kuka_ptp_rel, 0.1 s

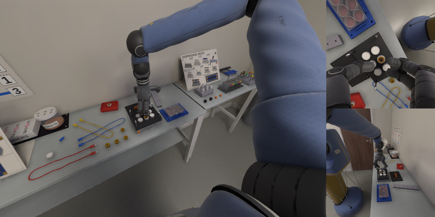R joints 123 35 -119 122 -69 18 22, 643 -151 124, 0 0 -100, -88 48 0, 29, tips 0 -26 158, 15 25 160, -15 25 160. Torso joints 619. Base. Camera 133 -38 592, 69 -29 -66, -39 -92 0

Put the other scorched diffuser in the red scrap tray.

PTP_REL {A1 -0.74, A2 -0.19, A3 -0.44, A4 0.02, A5 0.41, A6 -1.08, A7 -2.51}
GRIP(28.7)
